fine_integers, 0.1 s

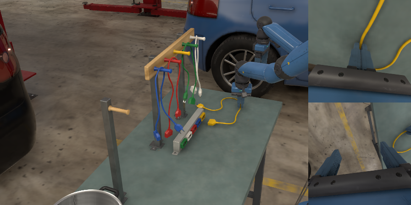R 530 -341 159, 0 0 -100, 0 100 0, 94. L 551 -138 14, 6 -16 -98, 95 33 0, 5. Base. Camera -31 1432 980, 51 -71 -49, -83 -55 -6
53013,-34070,15881,0,-31415,1,9400,55074,-13838,1423,17382,24401,-1513,516,0,0,0

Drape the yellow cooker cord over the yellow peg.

53053,-34074,15865,0,-31413,0,9400,55108,-13707,2687,17380,24401,-1506,3,0,-3,-1
